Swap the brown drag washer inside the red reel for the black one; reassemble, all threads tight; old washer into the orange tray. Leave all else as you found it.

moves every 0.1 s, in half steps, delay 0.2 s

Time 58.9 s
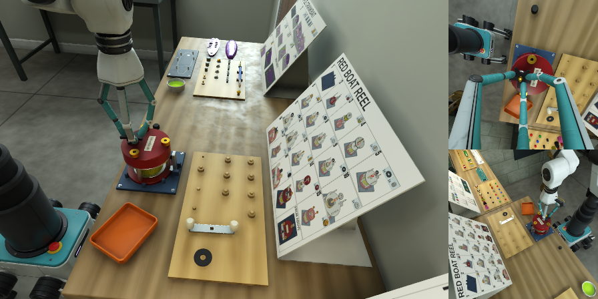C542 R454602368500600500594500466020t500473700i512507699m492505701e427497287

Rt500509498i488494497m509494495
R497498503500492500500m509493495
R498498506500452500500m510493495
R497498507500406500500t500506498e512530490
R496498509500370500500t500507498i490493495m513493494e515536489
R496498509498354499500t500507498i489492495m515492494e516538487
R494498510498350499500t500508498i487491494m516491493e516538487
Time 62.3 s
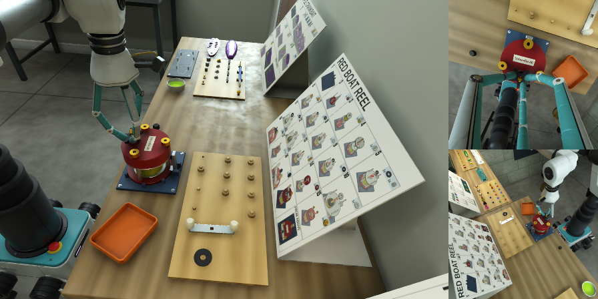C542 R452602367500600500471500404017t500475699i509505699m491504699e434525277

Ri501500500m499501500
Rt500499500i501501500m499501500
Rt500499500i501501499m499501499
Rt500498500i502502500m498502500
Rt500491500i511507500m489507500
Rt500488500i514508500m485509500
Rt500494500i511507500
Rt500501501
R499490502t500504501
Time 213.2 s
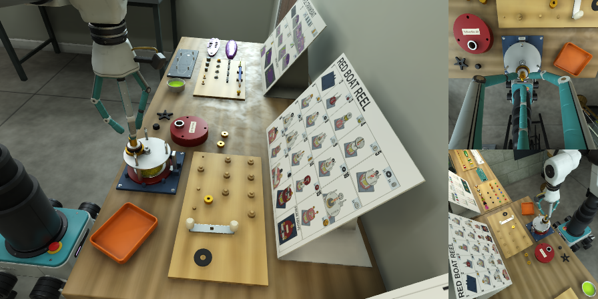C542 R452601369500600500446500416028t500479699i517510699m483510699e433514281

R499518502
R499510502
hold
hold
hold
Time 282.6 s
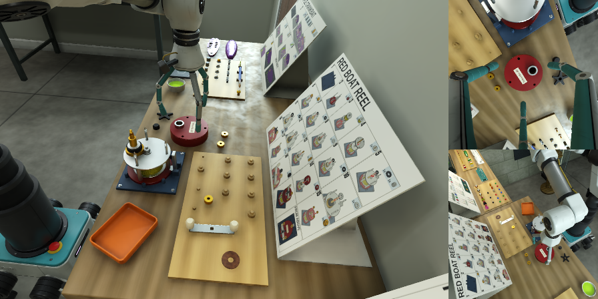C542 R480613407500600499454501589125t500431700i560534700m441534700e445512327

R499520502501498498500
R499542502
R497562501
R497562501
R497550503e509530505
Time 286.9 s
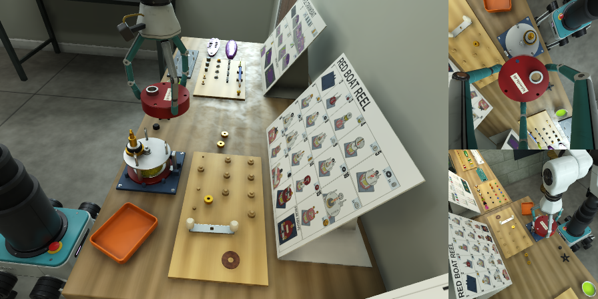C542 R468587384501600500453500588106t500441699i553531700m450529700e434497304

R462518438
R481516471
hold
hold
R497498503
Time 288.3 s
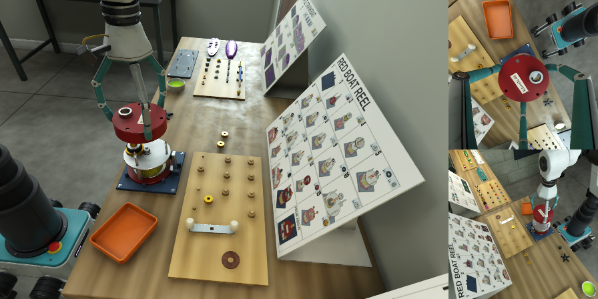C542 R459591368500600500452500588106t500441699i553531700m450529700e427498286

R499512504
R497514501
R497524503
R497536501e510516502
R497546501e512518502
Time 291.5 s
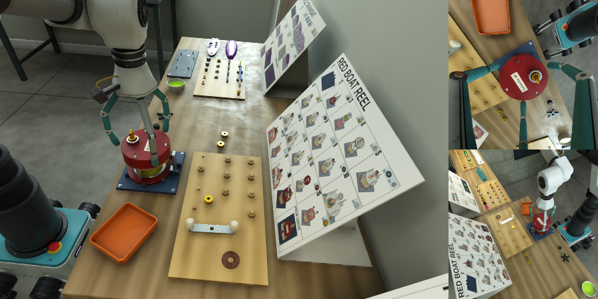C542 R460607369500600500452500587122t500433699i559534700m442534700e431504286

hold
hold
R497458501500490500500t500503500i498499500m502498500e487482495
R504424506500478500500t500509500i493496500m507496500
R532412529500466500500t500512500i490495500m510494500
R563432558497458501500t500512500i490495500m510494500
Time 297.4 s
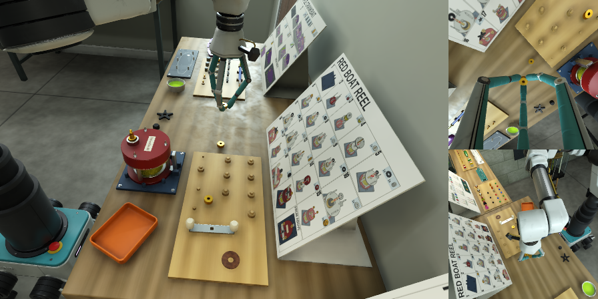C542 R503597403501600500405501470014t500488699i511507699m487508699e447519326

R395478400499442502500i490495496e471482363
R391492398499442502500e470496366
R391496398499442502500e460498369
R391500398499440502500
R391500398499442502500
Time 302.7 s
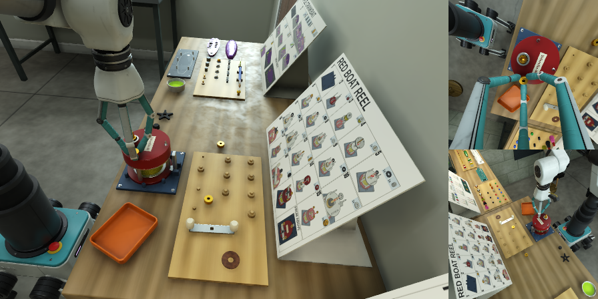C542 R456604358500600500591500458014t500487700i512506699m488507698e423499278

R496498499500556500500
R498498499498520499500
hold
hold
hold
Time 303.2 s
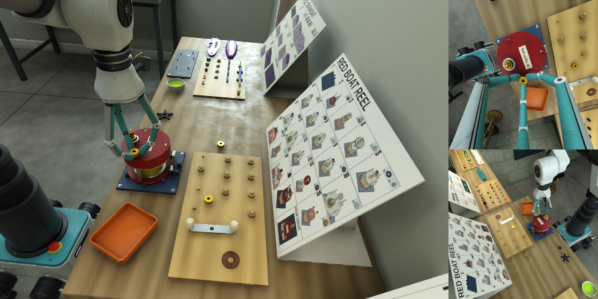C542 R456604358500600500562500422014t500487700i512506699m488507698e422496280

R497498497500494500500t500504499i494500498m505496498
R497496497500480500500t500501500i500500501m500501500
R496490499500440500500t500499500i501501500m499501500e502516488
R498484499498396499500t500499500i501501500m498501500e504520484
R497482501498364499500t500499499i501501499e507530481
R497484501498352499500t500498499i501501499m497501500e508534479
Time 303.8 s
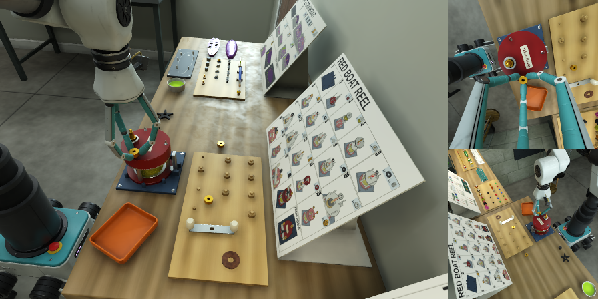C542 R456604357500600500575500434018t500484700i514507700m487508699e422497278

R497490501499348502500t500497500i502502500m498501500e510538480
R499494504499348502500t500497500e510534485
R499498504499348502500m499501501
R499498502500348500500
R499498502500348500500e508536484
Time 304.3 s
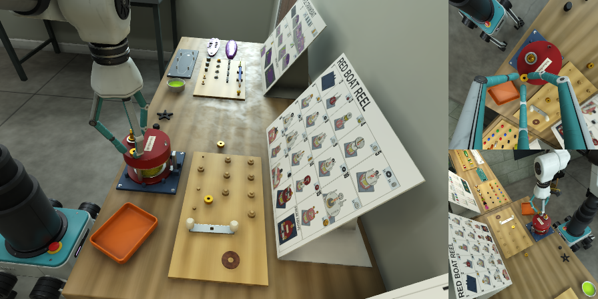C542 R456601357500600500594500534024t500481700i516509699m484509699e424504275

R497498501500348500500i500501500
R497498503498348499500e506526490
R499498504500348500500
R499498502500348500500
R499498502500348500500e506532490
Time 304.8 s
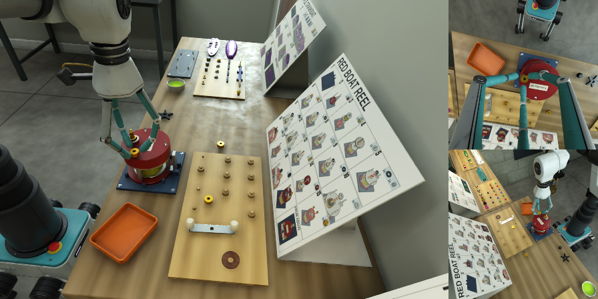C542 R456601357500600500513500599026t500480700i516510700m484510700e426511273

R497498501500348500500
R497498503498348499500e504524491
R497498503500348500500
R497498501500348500500e504526491
R499498504500348500500
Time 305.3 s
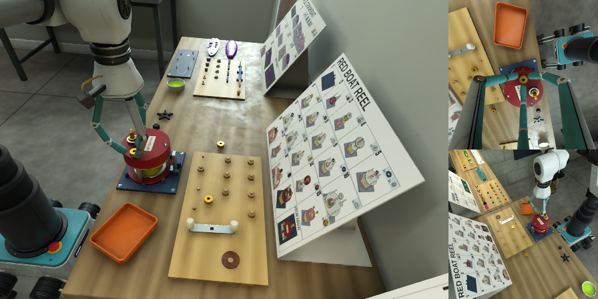C542 R456601357500600500424500565026t500480700i516510700m484510700e427516271

R499498502501348498500e501522492
R497498503500348500500
R497498501500348500500
R497500501500348500500e503528493
R499504502501356498500
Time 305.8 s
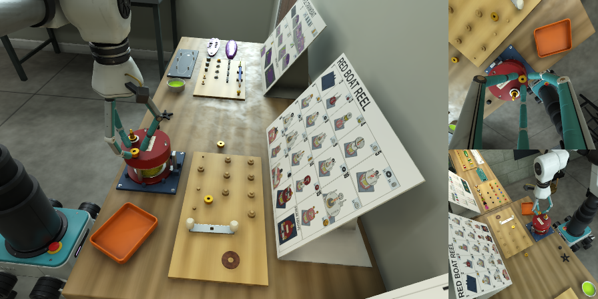C542 R456601357500600500412500453026t500480700i516510700m484510700e429522270

R499512502500396500500
R499516502500442500500
hold
hold
R497500503
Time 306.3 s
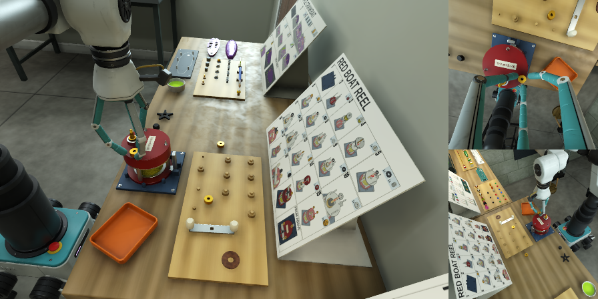C542 R456603357500600500470500405026t500480700i516510700m484510700e429526270

hold
hold
hold
Rt500505500i496497500m504497500
hold
Rt500505500i496497500m505497500
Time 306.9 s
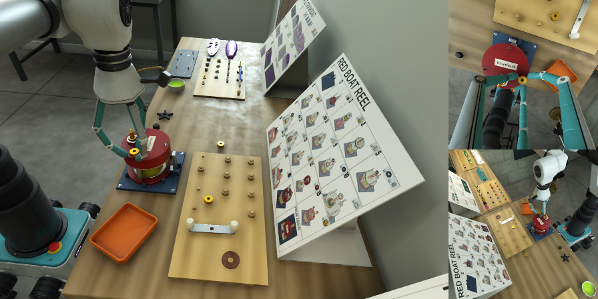C542 R456604357500600500472500404023t500482700i515509700m484509700e430527270

Rt500500499i495498500m505498500
Ri495498500m505497500
Rt500505498i496498498m504498498
Rt500510498i492495496m508495496
hold
R497498501498528499500e497494497
R497498501498574499500i493494497m508494497
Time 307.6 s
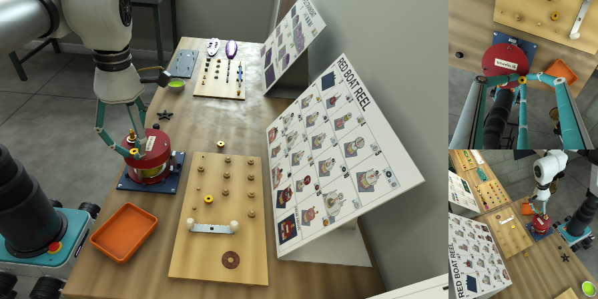C542 R456604357500600500472500404014t500485699i511507699m489506699e430527270

R497498501500618500500e494480500
R499498502500642500500
R500498500501650498500
R500498500498654499500e494482498
R500498500498654499500
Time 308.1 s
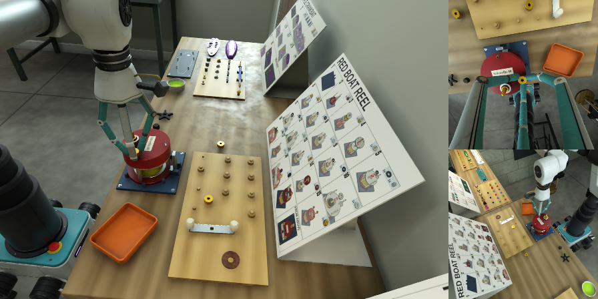C542 R456604357500600500420500440014t500485699i511506699m489507700e429523270

R500498500500654500500e492474503
R500498500500654500500
R500498500500654500500t500507498m508492496
R500498500500654500500e493478502
R498498499500654500500
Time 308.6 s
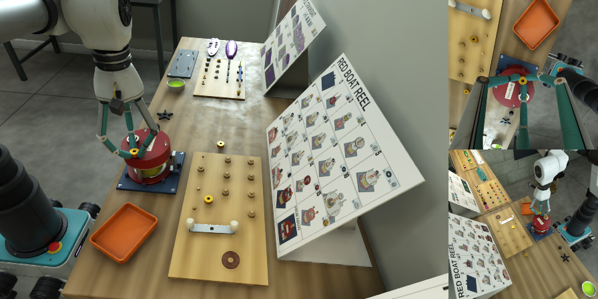C542 R456604357500600500406500535014t500486699i510507699m489508700e428519271

R499498497498654499500
R498498499498654499500e494478504
R498498499500654500500
R498498499500654500500e490472503
R498498499500654500500
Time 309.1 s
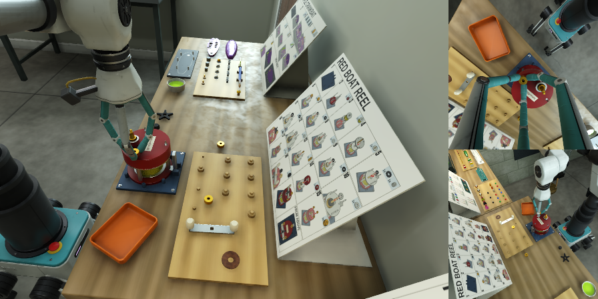C542 R456604357500600500500500600014t500487699i511508699m489508700e427514272

R498496499500654500500e493472508
R498498499500654500500
R496498499500654500500e491472507
R496498499500654500500
R496498499500654500500t500505498i490494496m506490496e488464510
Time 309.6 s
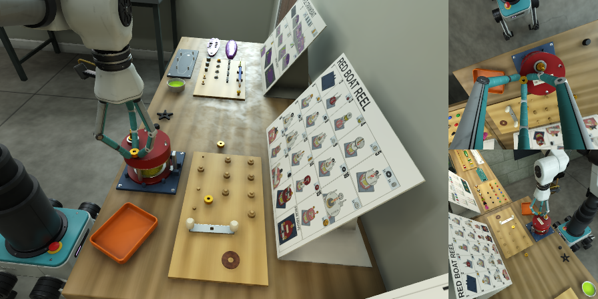C542 R456604357500600500590500544014t500486699i512507700m490508699e426508274

R496498500500654500500
R496496500500654500500
R496496500500628500500t500507498i490495496m504491497
R497496501500580500500e495482509
hold
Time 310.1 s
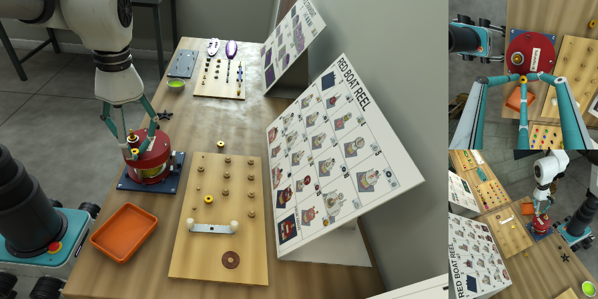C542 R456604357500600500580500439014t500485699i512506699m490507699e424501277

hold
hold
hold
R497498501500494500500t500505499i493497498m504494499
R497496501500482500500t500502499i498499499m501498499
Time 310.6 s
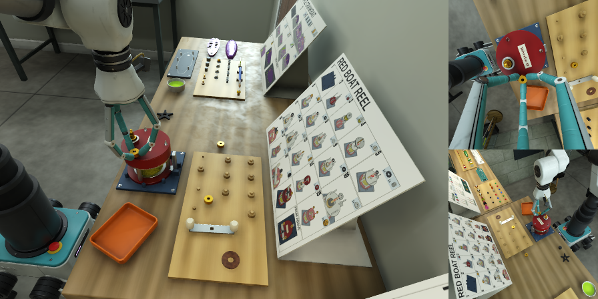C542 R456604357500600500563500422014t500485699i512506699m490506699e423500278

R497490501500442500500t500499500i501500500m499500500
R497482501498398499500t500499500i501500500m499501500
R497480503498366499500t500498500i501500500m498501500e504524484
R497484503500352500500t500498500i502500500m498502500e505526487
R497490503500350500500i502501500m498501500e506530485
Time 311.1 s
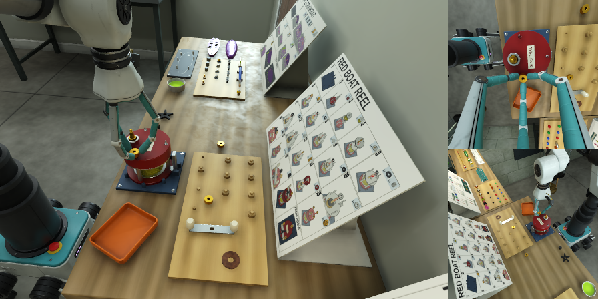C542 R456603357500600500587500450018t500483700i514507700m489507699e424502276

R499496502500348500500i502502500m497502500e508534486
R499498502500348500500m497502500
R499498502498348499500
R497498503498348499500e509534488
R497498503498348499500
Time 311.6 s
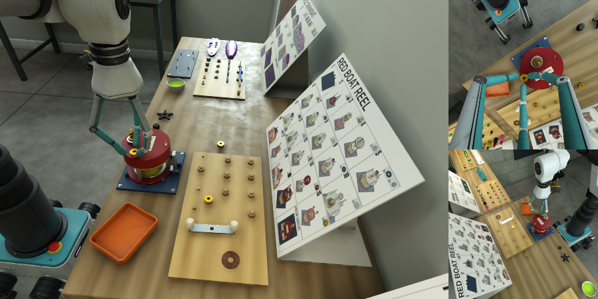C542 R456602357500600500585500553024t500481700i516509700m484509699e425507274

R497498503499348502500m499500500e507528492
R497500501499348502500
R499498502500348500500e505530491
R499498502500348500500
R499498504500348500500e503522493
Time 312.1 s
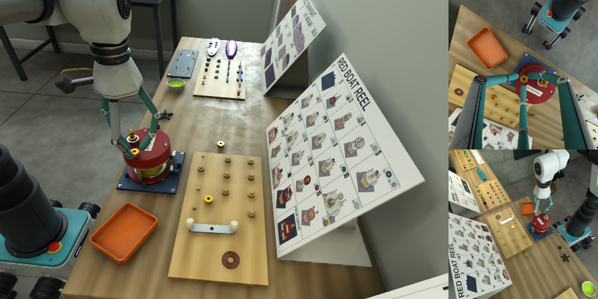C542 R456602357500600500491500600025t500481700i516509700m483510699e427514272

R499498502498348499500
R497498501501348498500
R497498501500348500500e503524493
R497498501500348500500
R499498504500348500500
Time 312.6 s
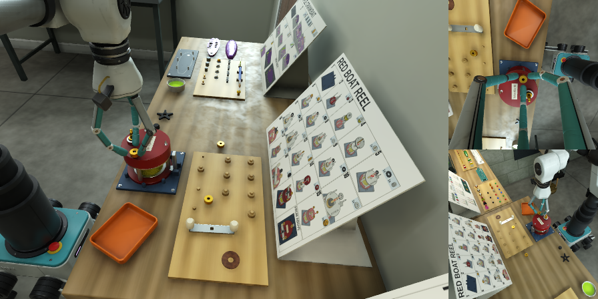C542 R456602357500600500404500527025t500481700i516509700m483510699e428520270

R497498503500348500500e504528495
R497498501500348500500
R499500502501348498500e499520491
R499504502501356498500
R499512504500396500500
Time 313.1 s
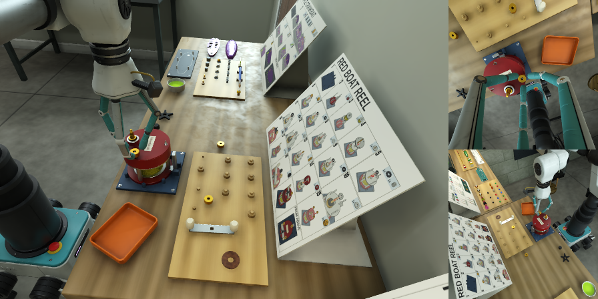C542 R456602357500600500432500427025t500481700i516509700m483510699e429525270

R497516503
R497512503498480499500
R497506501
hold
R499498502500500500500
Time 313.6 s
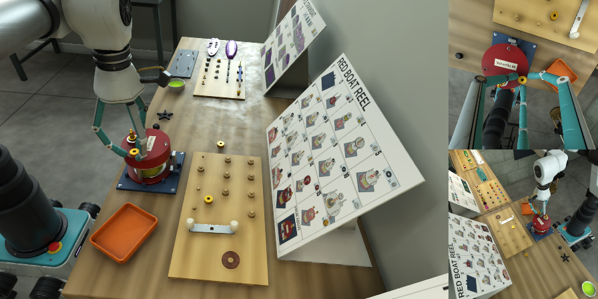C542 R456604357500600500472500404025t500481700i516509700m483510699e430528270

hold
hold
Rt500505500i495498500m504498500
hold
Rt500501500i495497500
Ri496497500m504498500
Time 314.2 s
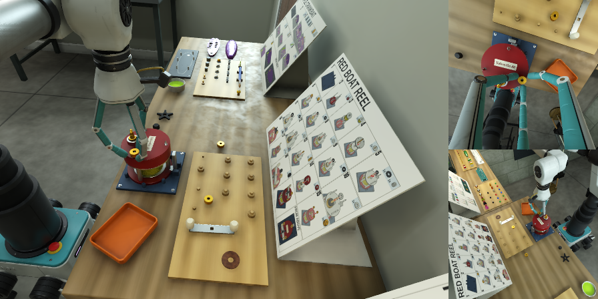C542 R456604357500600500472500404021t500483700i514508700m485509699e430528270

Ri495497500
Ri500500499m500500501
Rt500506498i494497497m504498498
Rt500509497i490495496m508495496
R497498501500526500500
R497498501500574500500e495492496
R497498501500618500500i492494497
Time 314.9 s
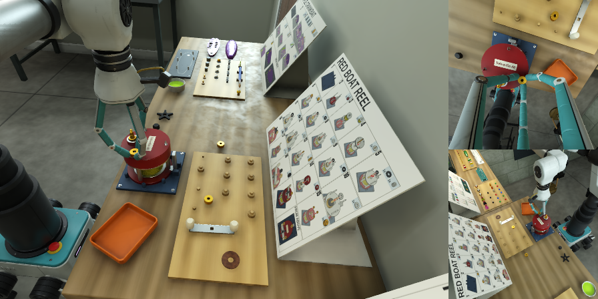C542 R456604357500600500471500404015t500484699i510506699m489507699e430528270

R497498503500642500500e494484498
R499498504500650500500
R499498502500652500500e495480502
R499498502498654499500
R499498502498654499500m507493497
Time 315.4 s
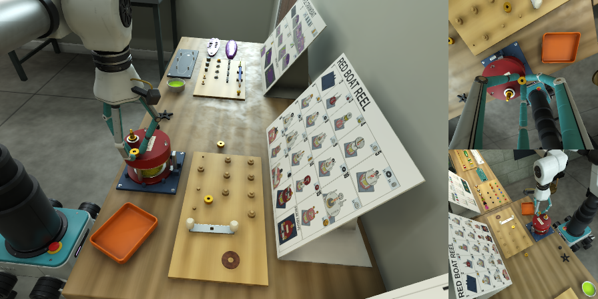C542 R456604357500600500405500470015t500484699i509506699m488508699e429525270

R499496502498654499500e494480498
R500498500501654498500
R500498500501654498500e493474497
R500498500500654500500
R500498500500654500500t500504499i491497497m507490497
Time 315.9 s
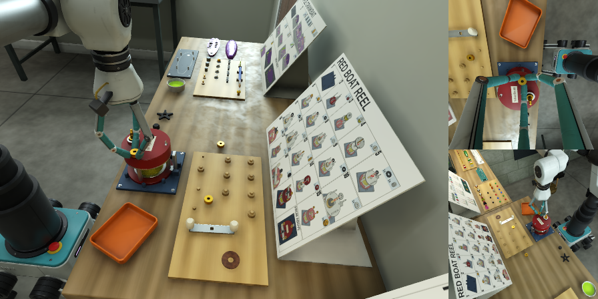C542 R456604357500600500430500572014t500486699i510505699m488510699e428520271

R502498501500654500500e495482502
R501498498500654500500i490498497
R501498498500654500500m507489497e490472503
R501498498500654500500i489498496
R501498498498654499500
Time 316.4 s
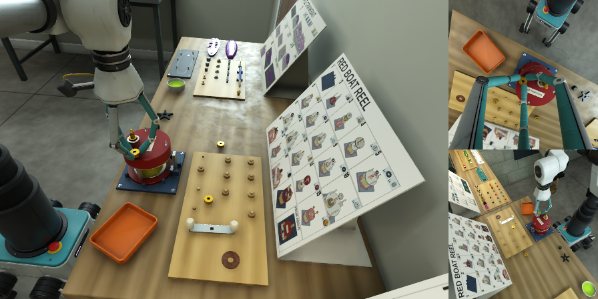C542 R456604358500600501533499594014t500487698i511506700m488509699e427516271

R498498499500654500500i488498496e493476506
R499498497500654500500m508491496
R499498497500654500500t500503499m508492496e492474505
R497498497499654502500i487498496
R497498497499654502500e492472510
